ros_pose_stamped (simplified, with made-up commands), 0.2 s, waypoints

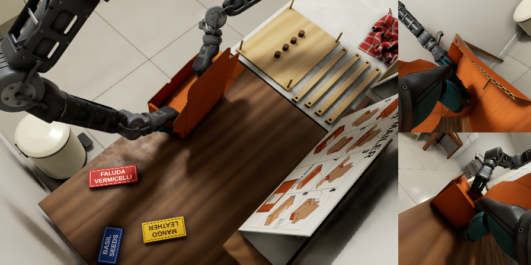R 126 -194 22, 28 26 -93, -37 92 14, 5, tips 13 40 123, 19 59 123, 4 60 124, -12 61 121. L 36 4 36, 49 9 -87, -26 96 -4, 0, tips 16 -32 123, 21 -45 124, 4 -44 123, -12 -44 121. Base. Camera 580 -443 1079, -34 27 -90, 53 84 5
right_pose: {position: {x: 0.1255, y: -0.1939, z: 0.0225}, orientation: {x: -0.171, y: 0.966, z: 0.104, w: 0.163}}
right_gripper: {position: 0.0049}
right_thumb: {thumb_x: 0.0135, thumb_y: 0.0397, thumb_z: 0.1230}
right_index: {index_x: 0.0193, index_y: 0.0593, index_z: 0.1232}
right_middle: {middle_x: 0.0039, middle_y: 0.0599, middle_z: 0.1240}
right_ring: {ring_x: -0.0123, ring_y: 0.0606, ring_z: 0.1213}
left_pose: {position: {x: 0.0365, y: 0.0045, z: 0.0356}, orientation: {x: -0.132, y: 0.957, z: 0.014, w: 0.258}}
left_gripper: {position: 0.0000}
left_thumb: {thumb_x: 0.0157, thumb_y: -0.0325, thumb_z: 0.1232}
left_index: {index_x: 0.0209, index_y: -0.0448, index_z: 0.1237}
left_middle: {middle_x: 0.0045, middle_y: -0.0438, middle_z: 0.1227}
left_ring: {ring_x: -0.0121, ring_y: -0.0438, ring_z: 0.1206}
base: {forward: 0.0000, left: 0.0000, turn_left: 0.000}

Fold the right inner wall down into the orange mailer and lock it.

right_pose: {position: {x: 0.1259, y: -0.1952, z: 0.0277}, orientation: {x: -0.174, y: 0.963, z: 0.120, w: 0.170}}
right_gripper: {position: 0.0000}
right_thumb: {thumb_x: 0.0190, thumb_y: 0.0730, thumb_z: 0.1046}
right_index: {index_x: 0.0197, index_y: 0.0435, index_z: 0.1158}
right_middle: {middle_x: 0.0045, middle_y: 0.0497, middle_z: 0.1193}
right_ring: {ring_x: -0.0117, ring_y: 0.0537, ring_z: 0.1183}
left_pose: {position: {x: 0.0375, y: 0.0054, z: 0.0330}, orientation: {x: -0.132, y: 0.957, z: 0.013, w: 0.258}}
left_thumb: {thumb_x: 0.0226, thumb_y: -0.0616, thumb_z: 0.1111}
left_index: {index_x: 0.0180, index_y: -0.0270, index_z: 0.1141}
left_middle: {middle_x: 0.0054, middle_y: -0.0342, middle_z: 0.1165}
left_ring: {ring_x: -0.0117, ring_y: -0.0427, ring_z: 0.1195}
